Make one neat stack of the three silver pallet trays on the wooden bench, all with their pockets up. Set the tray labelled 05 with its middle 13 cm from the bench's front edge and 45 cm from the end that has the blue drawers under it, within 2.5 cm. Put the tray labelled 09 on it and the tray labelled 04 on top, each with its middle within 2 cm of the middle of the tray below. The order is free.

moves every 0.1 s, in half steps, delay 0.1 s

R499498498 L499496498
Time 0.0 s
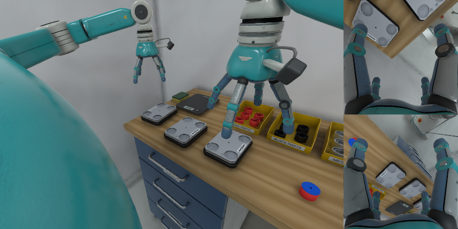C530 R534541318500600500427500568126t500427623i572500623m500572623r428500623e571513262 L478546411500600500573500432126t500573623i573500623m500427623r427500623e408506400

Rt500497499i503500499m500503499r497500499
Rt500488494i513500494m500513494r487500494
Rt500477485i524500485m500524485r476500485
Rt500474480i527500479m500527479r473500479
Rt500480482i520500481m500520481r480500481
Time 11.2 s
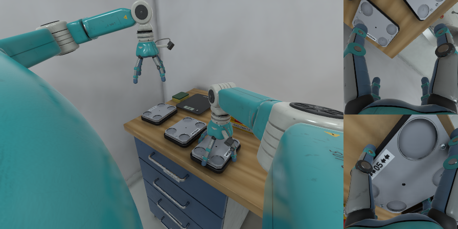C530 R537603362501600499426501568122t500440628i590500613m500575622r411500613e542536291 L478546411500600500573500432126t500573623i573500623m500427623r427500623e408506400

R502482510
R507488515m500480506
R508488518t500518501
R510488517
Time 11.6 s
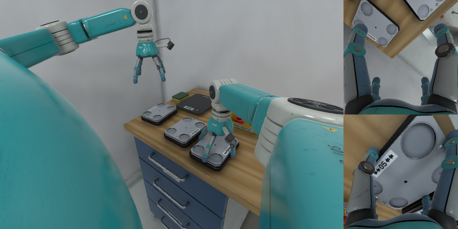C530 R537600363500600500426500568116t500445629i586500616m500574623r414500616e541534292 L478546411500600500573500432126t500573623i573500623m500427623r427500623e408506400

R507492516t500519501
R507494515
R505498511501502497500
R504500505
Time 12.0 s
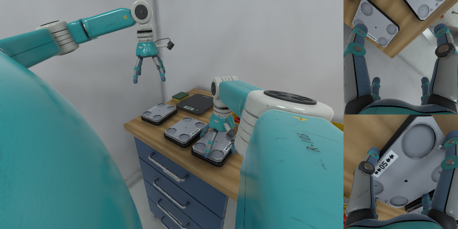C530 R539599367500600500426500568115t500445630i586500616m500574623r414500616e534533296 L478546411500600500573500432126t500573623i573500623m500427623r427500623e408506400

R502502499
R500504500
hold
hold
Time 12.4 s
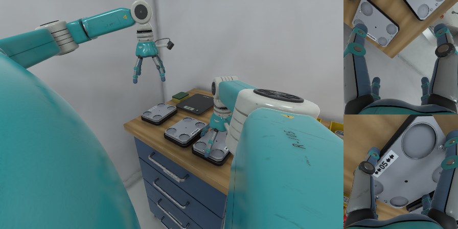C530 R540600368500600500427500568116t500446630i587500616m500575622r414500616e532533297 L478546411500600500573500432126t500573623i573500623m500427623r427500623e408506400

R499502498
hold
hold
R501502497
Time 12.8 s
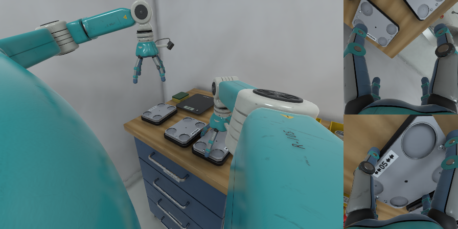C530 R540600368500600501427500568116t500446630i586500616m500575622r414500616e532533297 L478546411500600500573500432126t500573623i573500623m500427623r427500623e408506400

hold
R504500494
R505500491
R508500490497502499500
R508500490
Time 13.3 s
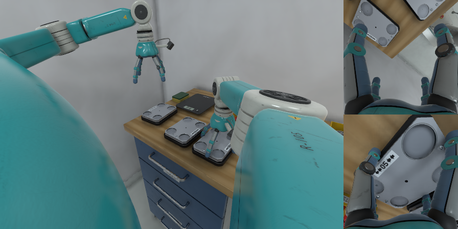C530 R540600368500600501427500568115t500447630i586500616m500576622r415500616e534533296 L478546411500600500573500432126t500573623i573500623m500427623r427500623e408506400

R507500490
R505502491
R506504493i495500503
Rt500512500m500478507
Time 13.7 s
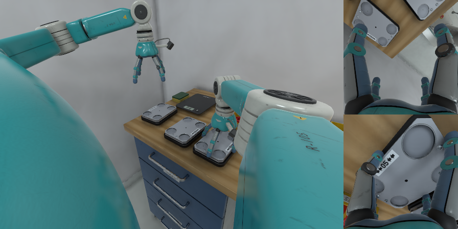C530 R541599367501600500427500568109t500453630i585500617m500576622r416500617e535533295 L478546411500600500573500432126t500573623i573500623m500427623r427500623e408506400

Rt500514500
Rt500515500
Rt500502501i506500496m500503498r494500496
Rt500484498i512500491m500512493r487500491
Rt500477495i513500490m500513492r487500490
Rt500476493i509500492m500513492
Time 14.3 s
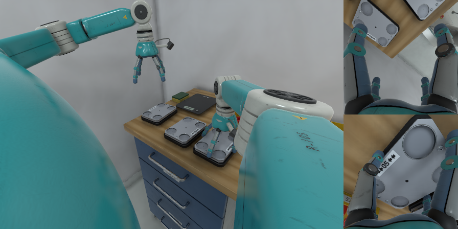C530 R542599366501600500427501569116t500451631i590500614m500580620r410500614e535533296 L478546411500600500573500432126t500573623i573500623m500427623r427500623e408506400

R499502498t500486494i504500496m500505496r496500496
Rt500493496i502500497m500499500r495500495
Rt500496497i504500495r495500495
Ri505500495
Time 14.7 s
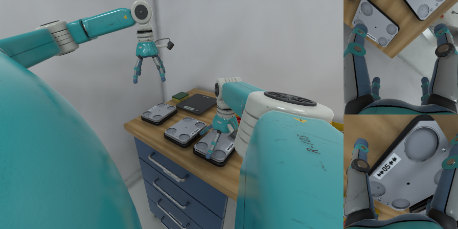C530 R542600366501600500427501569126t500427624i596500609m500590614r403500608e535534295 L478546411500600500573500432126t500573623i573500623m500427623r427500623e408506400

hold
Rt500498499
Ri502500498
hold
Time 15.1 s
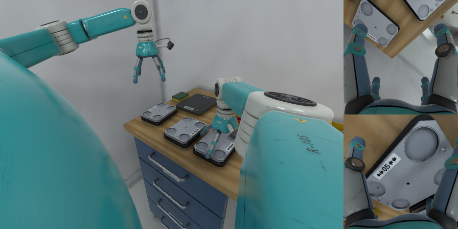C530 R542600366500600500427501569126t500424622i600500605m500588614r401500606e535534295 L478546411500600500573500432126t500573623i573500623m500427623r427500623e408506400

R499496498
Ri499500500
hold
R497490499i498500502
R499484498i499500501
R500472500
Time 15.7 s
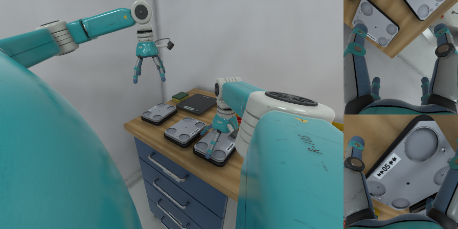C530 R542600366500600500427501569126t500423621i597500607m500588614r401500606e535533295 L478546411500600500573500432126t500573623i573500623m500427623r427500623e408506400

R500462500
R499450498
R500442491e531468490
R503436477
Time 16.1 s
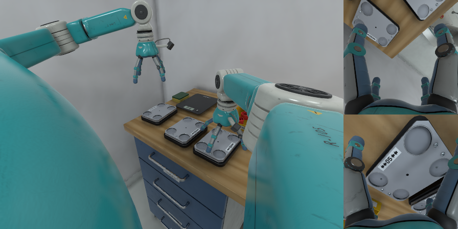C530 R542593366501600500427501569126t500423621i597500608m500588614r401500606e538530295 L478546411500600500573500432126t500573623i573500623m500427623r427500623e408506400

R506436460
R511442442
R516450429
R518454419
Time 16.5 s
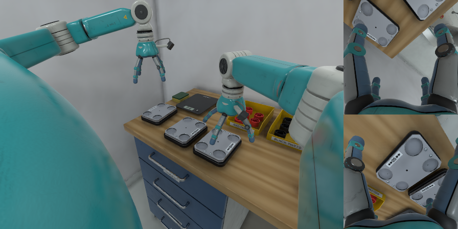C530 R543580359501600500427501569126t500423621i597500608m500588614r401500606e551524287 L478546411500600500573500432126t500573623i573500623m500427623r427500623e408506400

R518454415
R520454414
R521454416e550478427
R519458417e545478425
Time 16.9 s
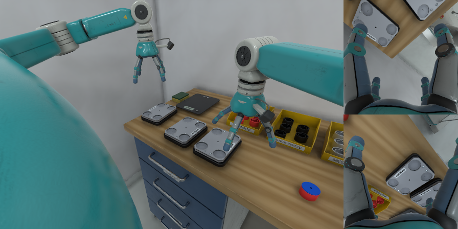C530 R548570341501600500427500569126t500423621i597500608m500588614r401500606e566520271 L478546411500600500573500432126t500573623i573500623m500427623r427500623e408506400

R520458418e538480425
R518462424e531480433
R516462433
R515468441
